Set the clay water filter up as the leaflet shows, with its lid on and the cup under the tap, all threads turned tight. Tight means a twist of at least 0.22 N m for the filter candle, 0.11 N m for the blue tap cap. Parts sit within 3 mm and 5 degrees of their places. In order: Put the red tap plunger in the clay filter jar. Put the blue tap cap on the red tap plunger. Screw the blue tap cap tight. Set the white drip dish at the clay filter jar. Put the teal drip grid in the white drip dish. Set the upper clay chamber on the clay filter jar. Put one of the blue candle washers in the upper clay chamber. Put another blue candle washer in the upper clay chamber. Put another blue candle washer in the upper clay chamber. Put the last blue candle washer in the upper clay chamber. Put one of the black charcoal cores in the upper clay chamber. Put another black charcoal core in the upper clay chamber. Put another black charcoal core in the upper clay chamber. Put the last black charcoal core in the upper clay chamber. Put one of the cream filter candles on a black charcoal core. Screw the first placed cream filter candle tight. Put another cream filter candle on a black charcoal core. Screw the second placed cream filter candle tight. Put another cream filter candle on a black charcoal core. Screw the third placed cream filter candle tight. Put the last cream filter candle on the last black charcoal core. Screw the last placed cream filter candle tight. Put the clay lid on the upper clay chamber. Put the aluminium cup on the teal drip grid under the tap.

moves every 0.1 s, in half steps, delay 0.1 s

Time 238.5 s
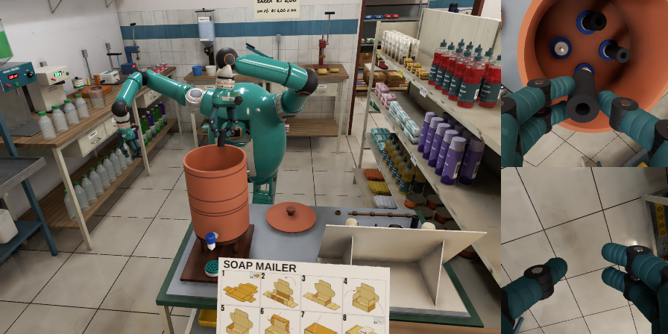C528 R347672611500600500593500462028t500477645i512522646m488522647e356594683 L471606508487597481425478438017t500518645i512484646m488484646e543575545

L463576490515504488500t500496499i500503500
L479582490519502488500i500503499
L487576493519500488500
L494558497513500490500
L496538498507500495500
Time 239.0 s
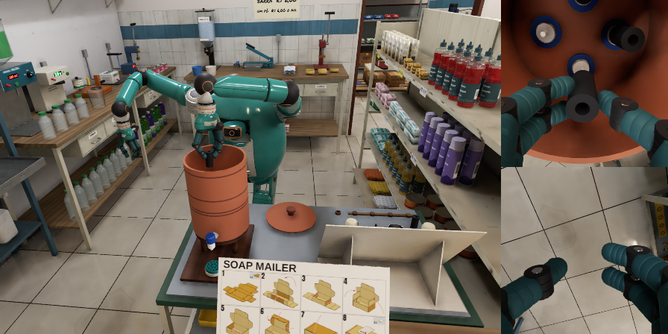C528 R347673611500600500593500462028t500477645i512522646m488522647e356594683 L461626506497600496422495438017t500518645i512484647m488484646e527584540

L498518498504500498500
hold
hold
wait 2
L500502500
L498506502
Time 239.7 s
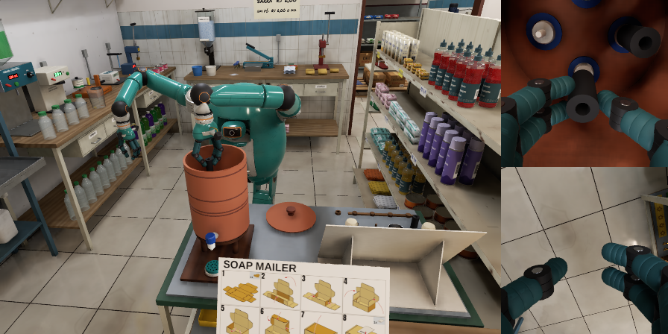C528 R347672611500600500593500462028t500477645i512522646m488522647e356594683 L460631505500600500422500438017t500518645i512484647m488484646e525587539

L498510502502500500500
L498510500
L498510500
L498510500
L498512500
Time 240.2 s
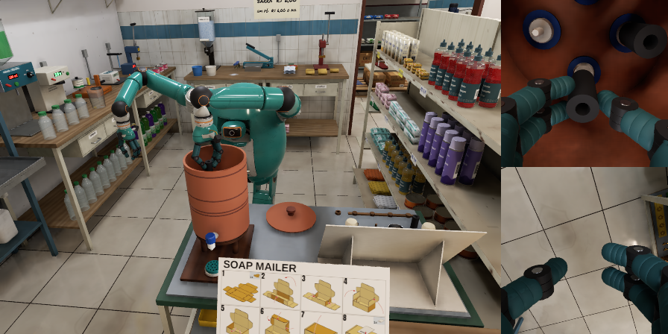C528 R347672611500600500593500462028t500477645i512522646m488522647e356594683 L460633506500600500421500438017t500518645i512484647m488484646e525588539

L500512500
L500510500
L500510500
L500512500
L500512500
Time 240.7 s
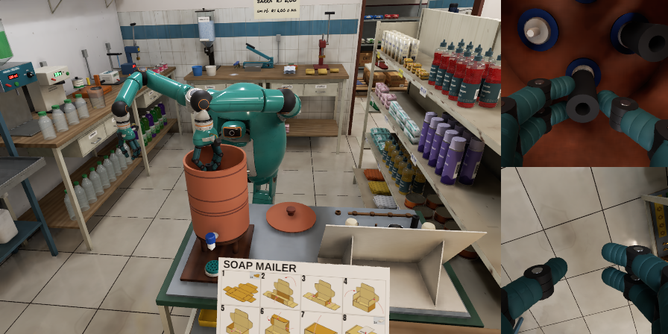C528 R347672611500600500593500462028t500477645i512522646m488522647e356594683 L459637506500600500421500438017t500518645i512484647m488484646e525589538

L500510500
L500510500
L500508500
L500500500t500495498
Lm500504499
hold
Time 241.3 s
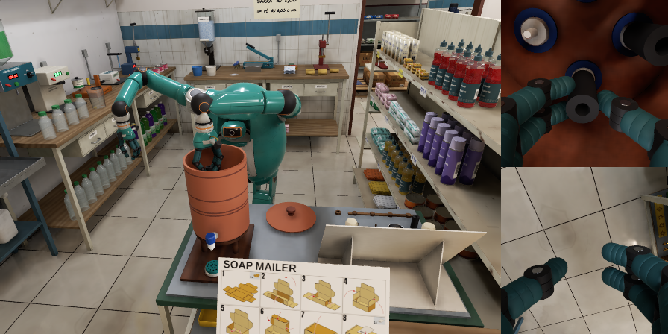C528 R347673611500600500593500462028t500477645i512522646m488522647e356594683 L459639506500600500422500438017t500518645i512484646m488484646e526590538

Lt500495498
Li500504499
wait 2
Lt500498500i500502500m500502500
Lt500501500i500499500m500499500
Lt500502500i500498500m500498500
Lt500503500i500497500m500497500
Lt500504500i500496500m500496500
Lt500504500i500494500m500495500
Lt500503500
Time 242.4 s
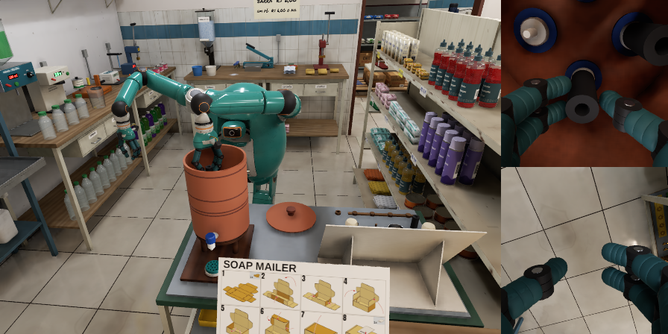C528 R347672611500600500593500462028t500477645i512522646m488522647e356594683 L459639506500600500421500438024t500522645i512481647m488480647e526590538

Lt500502500
hold
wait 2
L500490500
L502476500498500502500
L504452498495500505500
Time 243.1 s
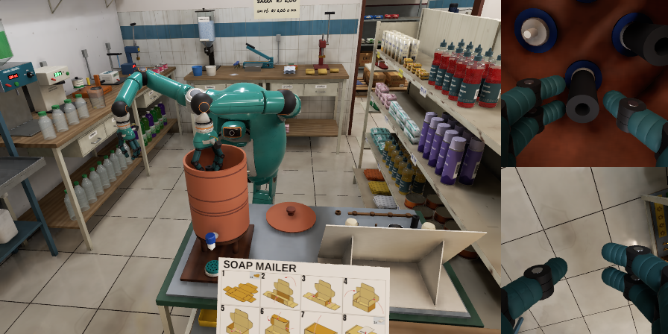C528 R347672611500600500593500462028t500477645i512522646m488522647e356594683 L459638506500600500422500438030t500524645i512476647m488477647e526590538

L507430495491500507500
L519414494487500508500
L538414494485502508500
L564428497489506507500
L589450500494510503500
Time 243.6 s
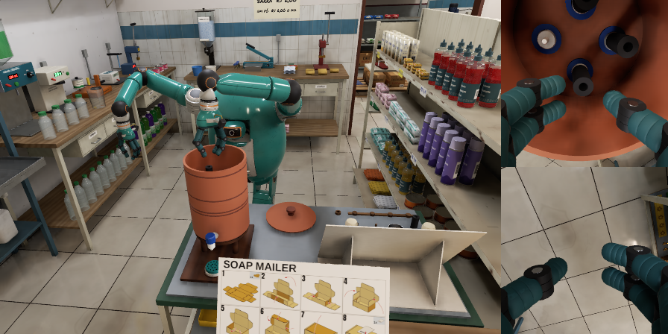C528 R347672611500600500593500462028t500477645i512522646m488522647e356594683 L464619504493599490421489439030t500524645i512476647m488477647e532581541

L609474501498512500500
L617490505500512498500
L622510506502514496500
L620526506504514496500e603520524
L615540505504512496500e598522531
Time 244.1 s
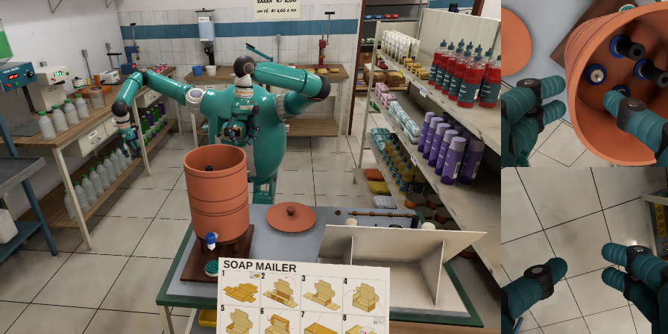C528 R347673611500600500593500462028t500477645i512522646m488522647e356594683 L493612505492599488415487449030t500524645i512476647m488477647e559581545

L613548505502514496500e595528535
L613552505502514498500e591530542
L611554503502512498500e584530547
L611554505502512496500e576526552
L611556505502514496500e569522556
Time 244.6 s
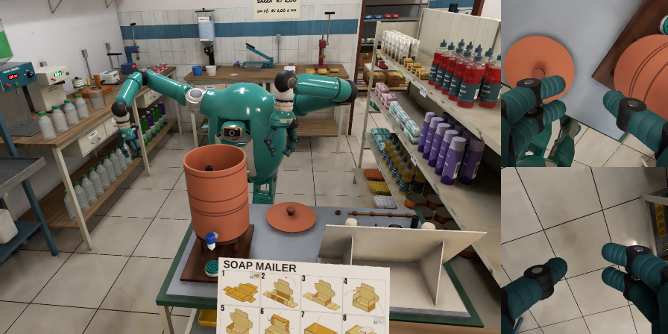C528 R347673611500600500593500462028t500477645i512522646m488522647e356594683 L522624507493599491410490459030t500524645i512476647m488477647e586589556

L609554503502514498500
L609552503502512498500
L611558505504512498500
L611556505502514498500
L613554503500514496500
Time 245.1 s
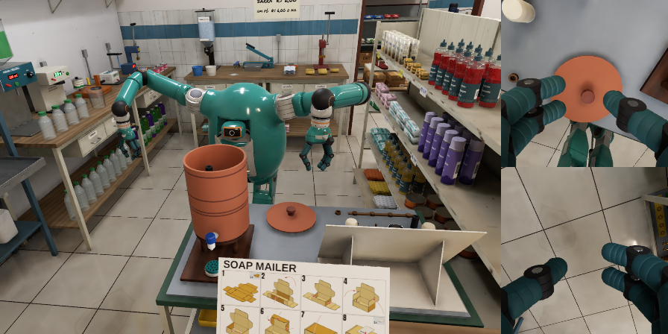C528 R348672611500600500593500462028t500477645i512522646m488522647e356594683 L556641509495600494404493471030t500524645i512476647m488477647e602594572

L611554503502514496500
L611556503502514498500
L611556505502512498500
L613556505500512498500
L611554503500514498500
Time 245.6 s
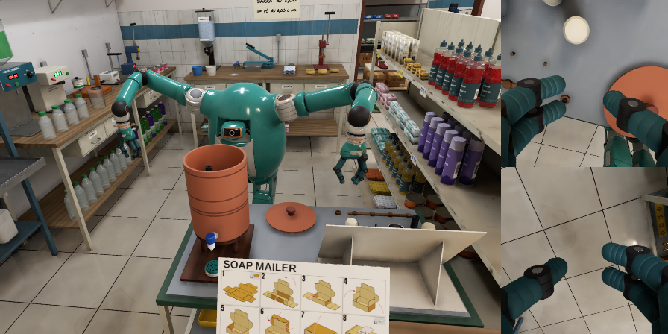C528 R347672611500600500593500462028t500477645i512522646m488522647e356594683 L588657511496600496401496484030t500524645i512476647m488477647e609596585

L611556503502514496500
L611556503502514496500
L613556505502514498500
L613556505500514498500
L613558503500514498500
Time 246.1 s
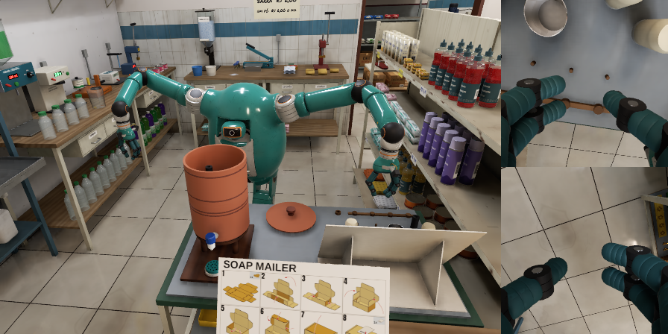C528 R347672611500600500593500462028t500477645i512522646m488522647e356594683 L619672512497600498400497497030t500524645i512476647m488477647e610597585

L611556503502512496500
L603552504502512496500
L589546504500512498500e479546440
L569534504500508498500
L544518499500506496500
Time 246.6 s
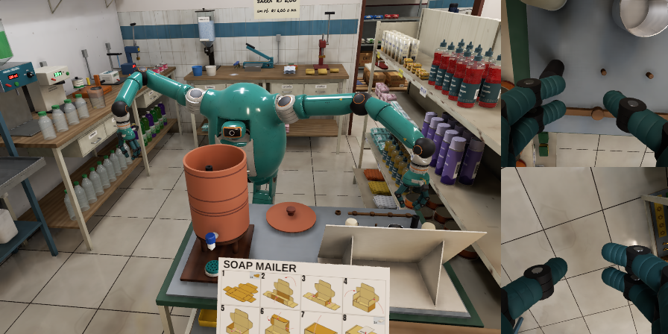C528 R348672611500600500593500462028t500477645i512522646m488522647e356594683 L648687514498600500400498509030t500524645i512476647m488477647e606607571

L522512501
hold
hold
hold
L502510502t500505500i500496500m500495500
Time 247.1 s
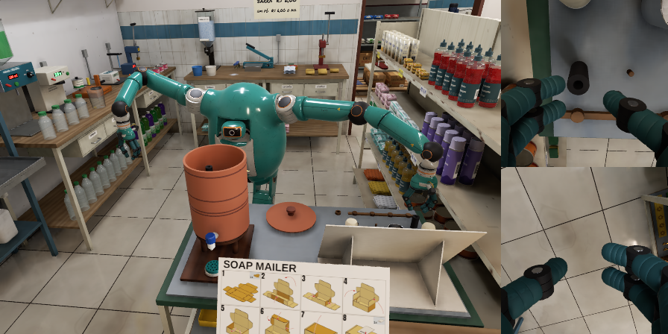C528 R347672611500600500593500462028t500477645i512522646m488522647e356594683 L654689514500600500401500512030t500524645i512476647m488477647e604613567

L504522504
L505536505
L505544505500498500500
L505546505
L502540504
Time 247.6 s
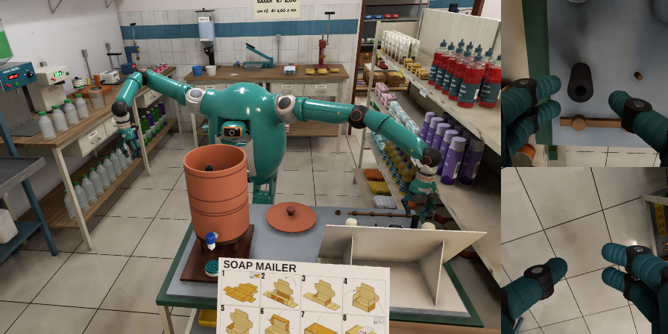C528 R347672611500600500593500462028t500477645i512522646m488522647e356594683 L655696515500600500401500511039t500529645i512473647m488472647e604618566

L502528502
L500514500
L500506500
hold
hold
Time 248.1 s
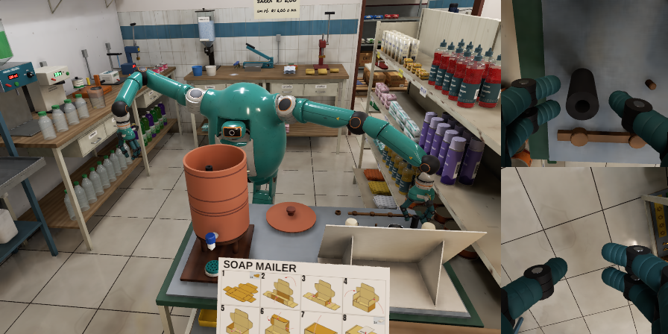C528 R347672611500600500593500462028t500477645i512522646m488522647e356594683 L655703516500600500401500511040t500529645i512472647m488472647e603622565

Lt500496500i500505500m500504500
Lt500488500i500513500m500512500
Lm500512500
Lt500494500i500501500m500504500
Lt500496499i500504499m500504499
Lt500496498i500505498m500503499
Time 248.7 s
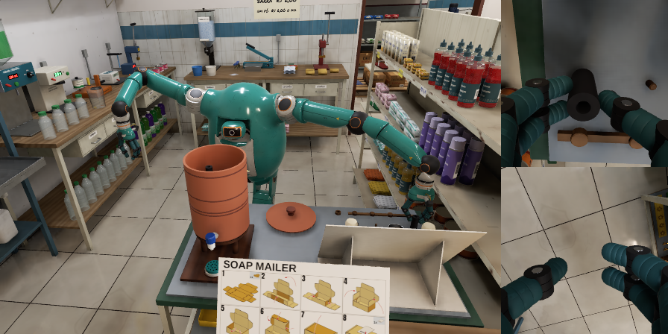C528 R347672611500600500593500462028t500477645i512522646m488522647e356594683 L655703516500600500401500511020t500519646i512482647m488482647e603623565

Lt500497499i500505499m500503499
hold
hold
L498488500t500496499i500504499m500502500
L492476499
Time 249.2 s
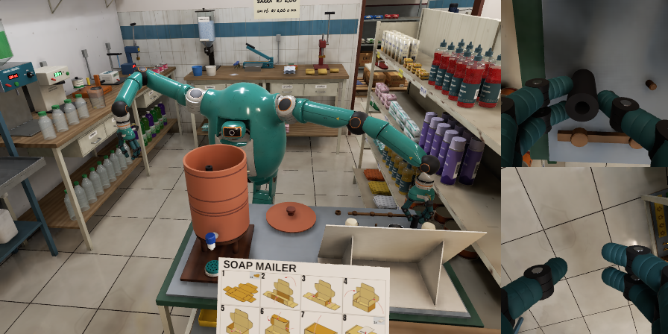C528 R347672611500600500593500462028t500477645i512522646m488522647e356594683 L655703516500600500401500511018t500518645i512483647m488484646e603622565

L474462499498504500500
L451450498498508502500i500505499m500502499
L429438498496510502500
L411436496496512502500
L399436496496512502500
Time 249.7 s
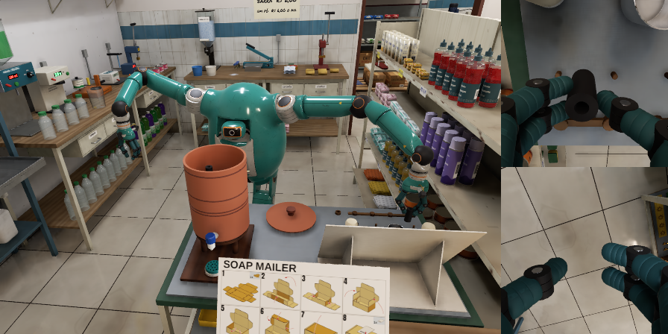C528 R347672611500600500593500462028t500477645i512522646m488522647e356594683 L645692515499600498401500516017t500518645i512483647m488484646e607605573

L397440496498512502500
L397440496496514502500t500495498i500505498m500503499
L395438498496514502500t500494498i500506498
L395438498498514504500
L395438496498514504500
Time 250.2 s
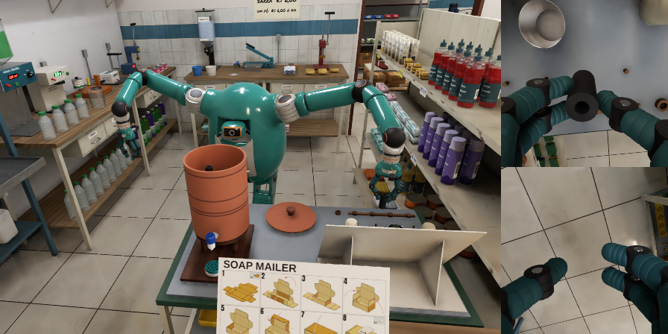C528 R347673611500600500593500462028t500477645i512522646m488522647e356594683 L617674513498600494404500527017t500517645i512483647m488484646e611596588

L397440496496514502500e503502506
L397440498496514502500
L397438496496514502500t500496499
L397440498496514502500t500495498
L395440496496514502500
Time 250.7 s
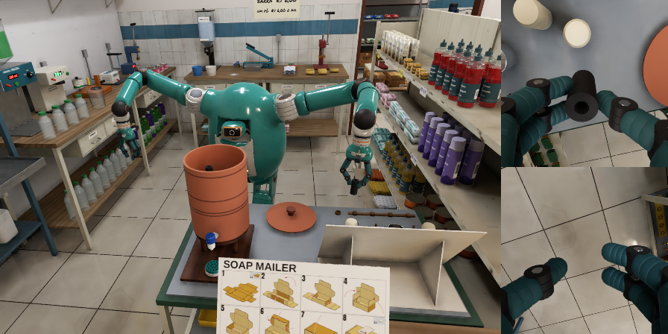C528 R348672611500600500593500462028t500477645i512522646m488522647e356594683 L591659512495600491408499539016t500517645i512483647m488484646e611596589

L397440496496512502500t500496499i500504499m500502500
L399440496496512500500
L397440498496514500500
L397440498496514502500
L397440496496514502500
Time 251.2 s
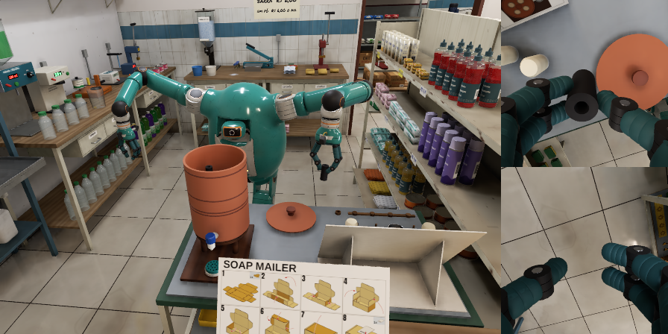C528 R348672611500600500593500462028t500477645i512522646m488522647e356594683 L559641511493599487414501551017t500518645i512483647m488484646e606594578

L397438496496514500500
L397438496496512500500
L397440496496512500500e441474440
L397440496496514500500
L397438496494514501500
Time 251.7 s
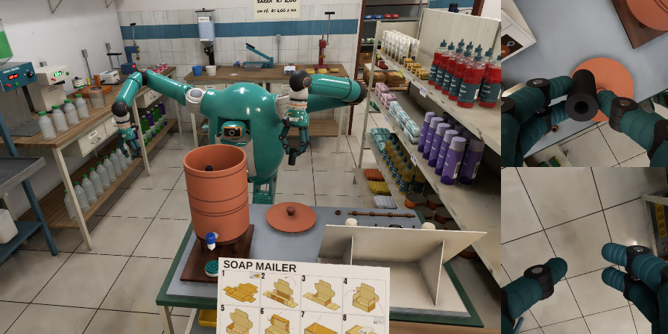C528 R347673611500600500593500462028t500477645i512522646m488522647e356594683 L530624509491598484421502562017t500518645i512483647m488484646e592590561

L397440496494512501500
L397442496494512501500
L395448496494514501500
L391462495494514499500e406472471
L390482493494512499500e409476478
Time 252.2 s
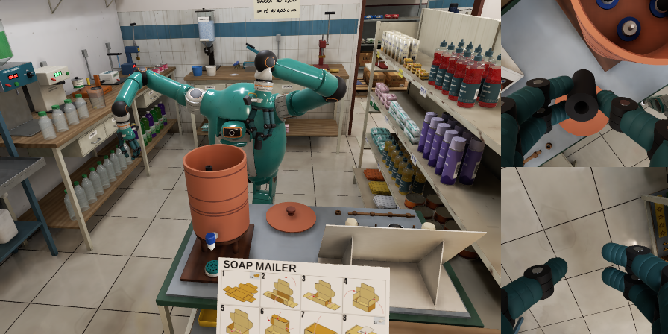C528 R348672611500600500593500462028t500477645i512522646m488522647e356594683 L501607508488597481430505571017t500518645i512483647m488484646e569582548

L400508491498512498500
L420532489504510496500i500505498
L446562488511506493500
L469578490517504490500
L487582491519502490500
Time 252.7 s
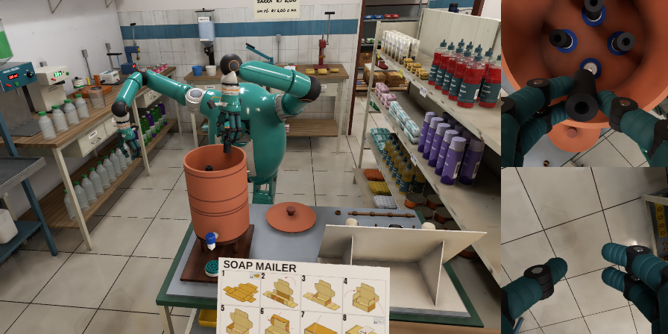C528 R347673611500600500593500462028t500477645i512522646m488522647e356594683 L477612505491598484437507578017t500518645i512483647m488484646e547581542

L495576493519500490500i500504499
L499558494515500492500
L500540496509500495500
L500518498
hold
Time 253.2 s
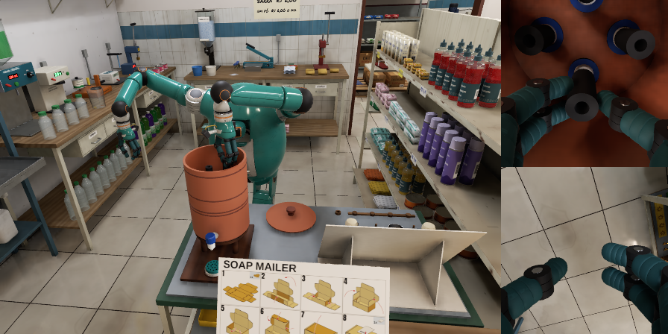C528 R347672611500600500593500462028t500477645i512522646m488522647e356594683 L475630504499600499438500579017t500518645i512483647m488484646e540589537

L500500500500500500500
hold
hold
L500502502
L502502502500500498500
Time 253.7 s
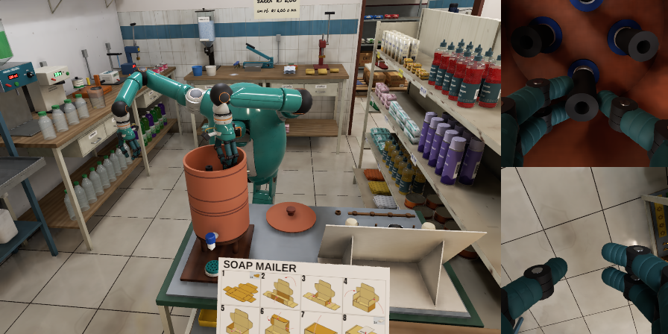C528 R347672611500600500593500462028t500477645i512522646m488522647e356594683 L475631504499600500438500579017t500518645i512483647m488484646e540590537

L504506502
L502508504502500498500
L502510504
L502510504500500498500
L502508502
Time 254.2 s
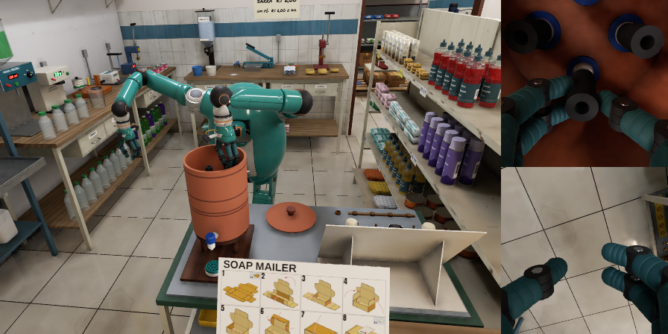C528 R347673611500600500593500462028t500477645i512522646m488522647e356594683 L476633504501600500438500579017t500518645i512483647m488484646e540590537

L500508502
L500510502
L500512500
L500510500
L500510500
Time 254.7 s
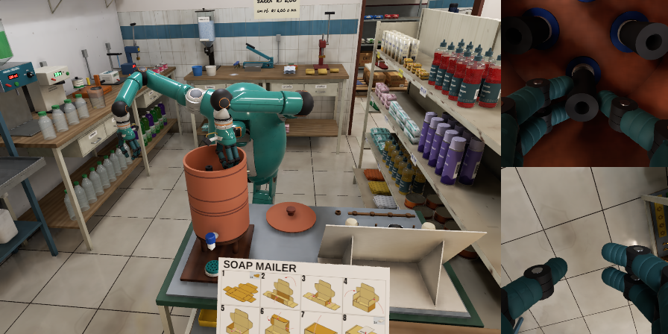C528 R347672611500600500593500462028t500477645i512522646m488522647e356594683 L476636505501600500438501578017t500518645i512483647m488484646e541592537

L500510500
L500510500
L500510500
L500510500
L500508500
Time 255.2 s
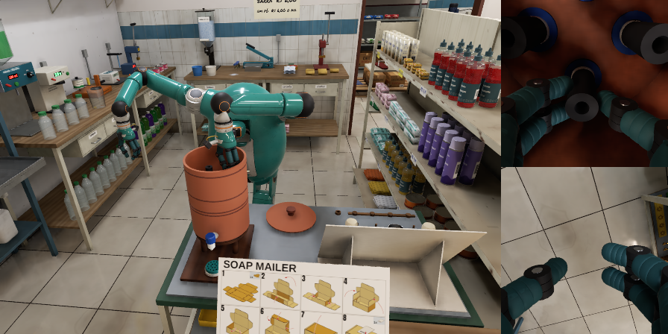C528 R347672611500600500593500462028t500477645i512522646m488522647e356594683 L476638505501600500438501579017t500518645i512483647m488484646e541593536

L500500500m500503499
Li500505499
hold
hold
Li500505498
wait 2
Lt500498500i500502500m500501500
Lt500501500i500499500m500499500
Lt500502500i500498500m500498500
Lt500503500i500497500m500497500
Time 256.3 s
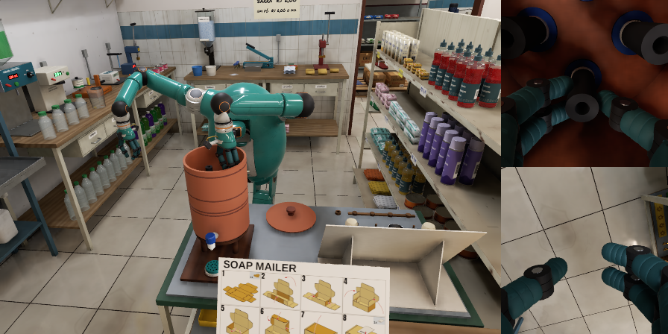C528 R347672611500600500593500462028t500477645i512522646m488522647e356594683 L476638505501600500438501579018t500518646i512483647m488484646e541593536

Lt500504500i500496500m500496500
Lt500505500i500494500m500494500
hold
Li500497500
hold
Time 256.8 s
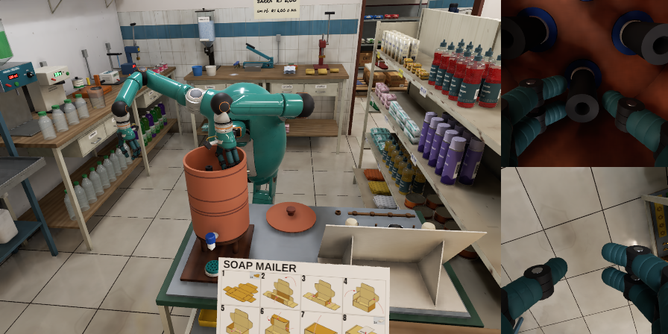C528 R347672611500600500593500462028t500477645i512522646m488522647e356594683 L476639505501600500438501579028t500523646i512478647m488479646e541593536

hold
hold
L500490500
L500478500
L498454498496500504500
L496434496491500507500
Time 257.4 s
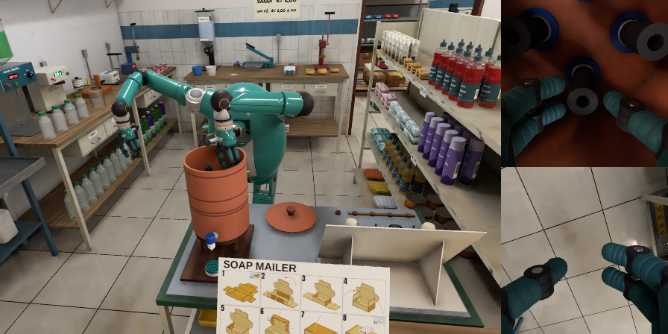C528 R347672611500600500593500462028t500477645i512522646m488522647e356594683 L476635505501600500438501579031t500525645i512476647m488477646e541592537

L493420495487500508500
L493420495485500510500
L493434495487500508500
L496454496491500505500
L496478498
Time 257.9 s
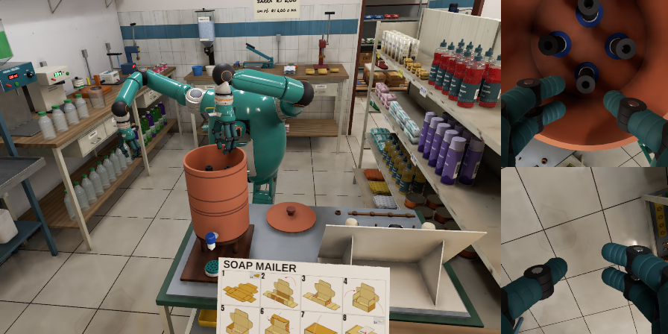C528 R347672611500600500593500462028t500477645i512522646m488522647e356594683 L475617503494599489438505578031t500525645i512476647m488477646e541584540

hold
hold
hold
hold
B499504494
B496511483
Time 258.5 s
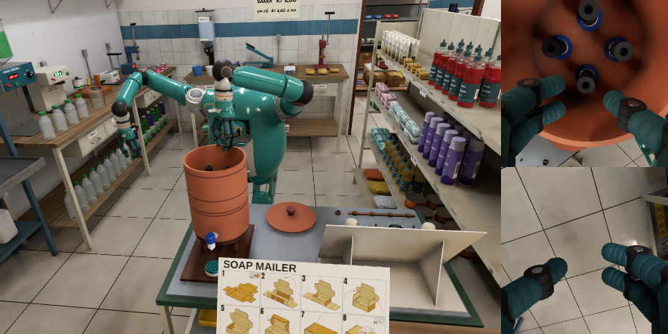C528 R347672611500600500593500462028t500477645i512522646m488522647e356594683 L474614503493599487438506578031t500525645i512476647m488477646e541583540

B493519472
B492525464
B491530458
B490531454
B490531454
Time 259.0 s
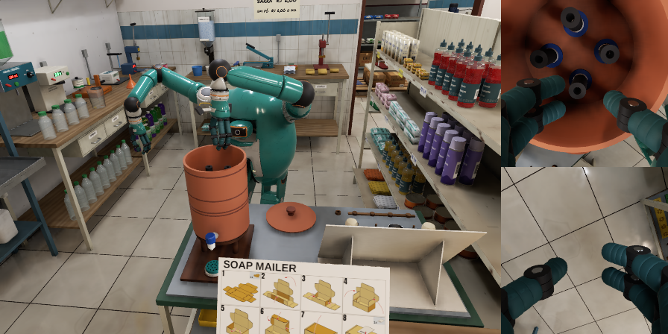C528 R358672628500600500587500451028t500477645i512522646m488522647e373594697 L470614505491599488449506586031t500525645i512476647m488477646e541583534

B491529458
B492524464
B494518473
B497511484
hold
